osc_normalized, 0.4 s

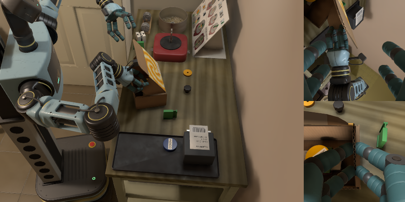R 468 -74 156, 72 1 -70, 2 -100 0, 0, tips 18 -6 130, 19 6 131, -19 7 131, -19 -5 131. L 422 104 307, 42 -77 -48, 60 -16 78, 71, tips 19 44 131, 19 -44 131, -19 -44 131, -19 44 131. Base. Camera 361 -872 1040, 11 62 -78, 98 -18 0

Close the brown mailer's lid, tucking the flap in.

[0.000, 0.000, 0.000, 0.000, 0.000, 0.000, 1.00, 0.000, 0.000, 0.000, 0.000, 0.000, 0.000, 0.000, 0.000, 0.000, 0.000, 0.000, 0.000, 0.151, -0.119, 0.053, -0.408, 0.189, 0.119, -0.29, 0.000, 0.000, 0.000, 0.000, 0.000, 0.000, 0.000, 0.000, 0.000, 0.000, 0.000, 0.000, 0.000, 0.000, 0.000]
